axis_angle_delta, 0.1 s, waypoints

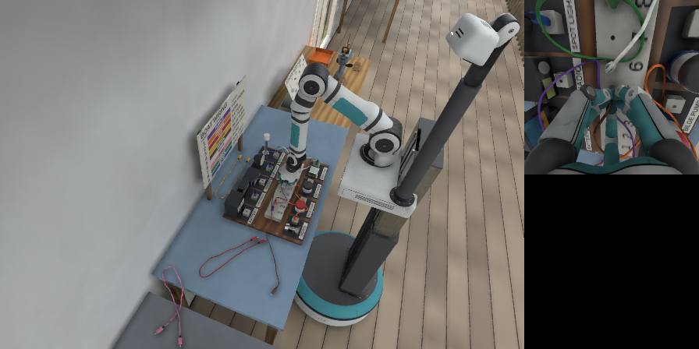R 431 -6 883, 18 -12 -98, -58 79 -21, 1, tips 0 -8 144, 8 -3 145, 5 7 145, -5 7 145, -8 -3 145. Base. Camera 182 1066 2196, 22 -62 -76, -93 -38 4

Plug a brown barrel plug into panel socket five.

position: 0.2 -0.1 0.0; rotation: -0.81 -0.53 -0.26 0.5; gripper: 1.2; thumb: 0.0 -1.2 0.2; index: 1.0 -0.3 0.1; middle: 0.6 0.8 0.1; ring: -0.6 0.9 0.1; little: -1.0 -0.3 0.1
base: 0.0 0.0 0.1
